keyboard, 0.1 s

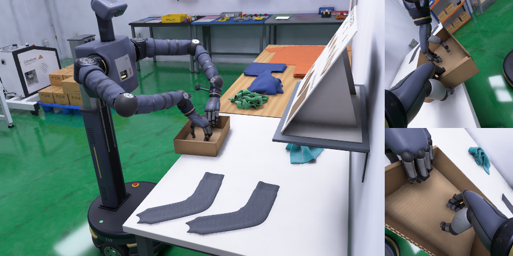R -20 754 1503, -15 99 4, 97 15 -18, 42, tips 15 18 124, 20 76 125, 4 76 125, -13 76 122, -27 78 109. L 35 753 1648, -3 99 -10, 30 10 95, 14, tips 15 -39 123, 21 -66 125, 4 -70 125, -12 -67 121, -28 -73 109. Base. Camera 1575, -3 42 91, 100 8 0

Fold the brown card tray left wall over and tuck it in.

L> a1 i1 x2
